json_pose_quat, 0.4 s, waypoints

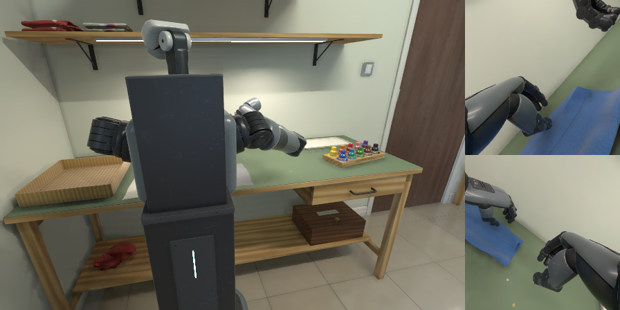R 662 -339 104, -1 -1 -100, 100 -1 -1, 24, tips 17 27 123, 25 67 124, 6 67 124, -14 68 121. L 766 -178 29, 35 -20 -92, -82 40 -40, 24, tips 17 -26 124, 25 -67 125, 6 -67 124, -14 -68 121. Base. Camera -621 -19 489, 92 -17 -36, -19 -98 -2
{"right": {"position": [0.662, -0.339, 0.104], "rotation": [0.000, 0.712, 0.702, -0.004], "gripper": 0.024, "thumb": [0.017, 0.027, 0.123], "index": [0.025, 0.067, 0.124], "middle": [0.006, 0.067, 0.124], "ring": [-0.014, 0.068, 0.121]}, "left": {"position": [0.766, -0.178, 0.029], "rotation": [0.097, -0.517, 0.831, -0.182], "gripper": 0.024, "thumb": [0.017, -0.026, 0.124], "index": [0.025, -0.067, 0.125], "middle": [0.006, -0.067, 0.124], "ring": [-0.014, -0.068, 0.121]}, "base": [0.000, 0.000, 0.000]}

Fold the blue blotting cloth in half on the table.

{"right": {"position": [0.661, -0.339, 0.105], "rotation": [0.000, 0.712, 0.702, -0.005], "gripper": 0.022, "thumb": [0.017, 0.029, 0.123], "index": [0.025, 0.066, 0.125], "middle": [0.006, 0.066, 0.124], "ring": [-0.014, 0.065, 0.121]}, "left": {"position": [0.766, -0.178, 0.031], "rotation": [0.093, -0.520, 0.830, -0.177], "gripper": 0.022, "thumb": [0.017, -0.029, 0.124], "index": [0.025, -0.065, 0.125], "middle": [0.006, -0.065, 0.124], "ring": [-0.014, -0.065, 0.121]}}
